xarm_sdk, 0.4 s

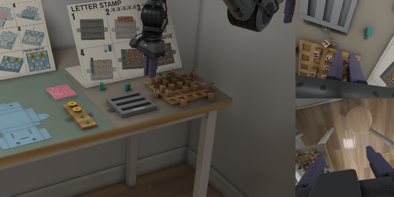R 617 -31 316, 0 0 -100, 0 -100 0, 94. L 285 296 78, 0 0 -100, -12 99 0, 15. Base. Camera -544 -1035 794, 47 75 -46, 86 -51 5
right.set_servo_cartesian([617.0, -31.0, 316.4, -180.0, 0.0, 0.0])
right.set_gripper_position(850)
left.set_servo_cartesian([284.9, 295.9, 78.2, 179.9, 0.2, -173.0])
left.set_gripper_position(134)
base.move(0.0, 0.0, 0.0)

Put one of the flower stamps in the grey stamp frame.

right.set_servo_cartesian([617.1, -31.1, 316.7, -180.0, 0.0, 0.0])
left.set_servo_cartesian([220.8, 269.6, 71.6, 180.1, 0.1, -179.3])
left.set_gripper_position(72)
base.move(-0.1, 0.1, 0.0)
